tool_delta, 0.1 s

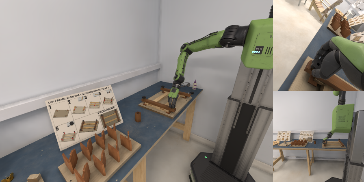R 280 479 863, -2 100 -2, -62 -3 -78, 28, tips 15 25 125, 24 68 125, 5 69 125, -10 41 62. Base. Camera 567, -1 37 93, 100 3 0

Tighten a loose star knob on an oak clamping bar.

R500501500501500507485t503534487i498484495m500482493r500500498 B500500500
